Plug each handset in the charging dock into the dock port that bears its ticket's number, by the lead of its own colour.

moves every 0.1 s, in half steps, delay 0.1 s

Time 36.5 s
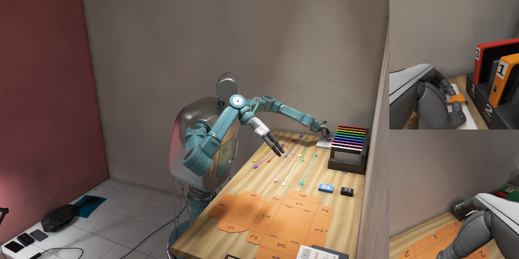C520 R573623535561579506509500400096t515488623i521606624m504606625e497629519 L707697719554579470452500413005t517468606i518441608m506456567e611641750

L506504497497494496500
L512508495498490492500e512502486
L512508495498492495500
L510500498499496497500
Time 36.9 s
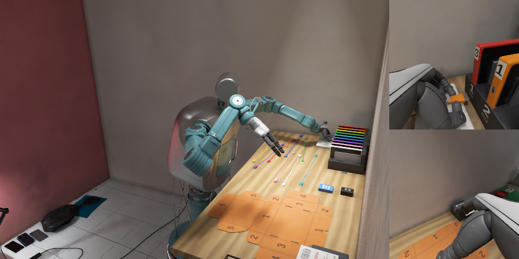C520 R573623535561579506509500400096t515488623i521606624m504606625e497629519 L709698719557577471455500411005t517468606i518441608m506456567e612642749

L505500498
L504500497
L504500497
L505500498
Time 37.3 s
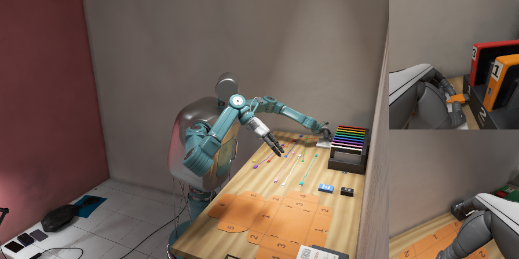C520 R573623535561579506509500400096t515488623i521606624m504606625e497629519 L710698718558576472456500410005t517468606i518441608m506456567e613642747

L504500497
hold
hold
hold
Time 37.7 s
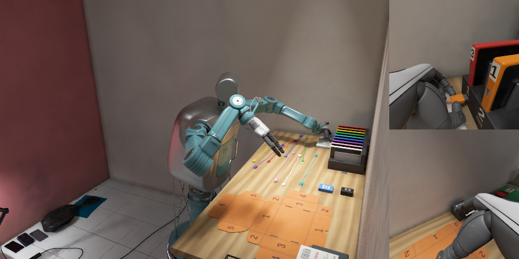C520 R573623535561579506509500400096t515488623i521606624m504606625e497629519 L711698718558576472456500410005t517468606i518441608m506456567e613642747

hold
hold
Lt501497499i501505498m500500501
L502500501500498500500t502489495i502511494
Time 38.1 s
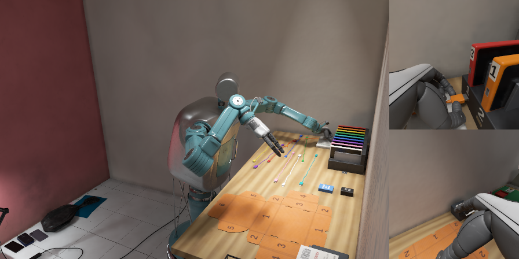C520 R573623535561579506509500400096t515488623i521606624m504606625e497629519 L711698718558576472456500410005t517468606i518441608m506456567e613642747

Lt503481490i504518488m500500499
L503502499t504474484i506525482m500500498
L503502499500496500500i506525481m500500497
L505500498500494500500t504474483m500500497
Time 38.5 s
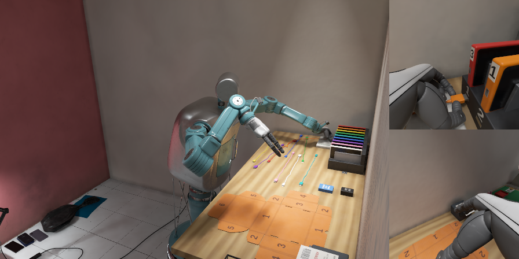C520 R573623535561579506509500400096t515488623i521606624m504606625e497629519 L711698718559576472457500410004t517468606i518441608m507456567e614642746

L506500497502492501500t504473482i506525480
L509500496500494500500m500499498
L511502497500494500500
L512502495500494500500
